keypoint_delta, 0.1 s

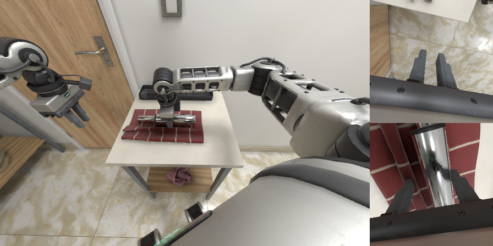R -62 392 380, 1 98 22, 3 -22 98, 64. L -348 306 284, 0 100 0, -4 0 -100, 19. Base. Head -28 48. Camera 441, 0 74 67, 100 0 0

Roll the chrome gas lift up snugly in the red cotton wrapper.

R500502522501498500500503492 L500500501500500499500501499 B500500500
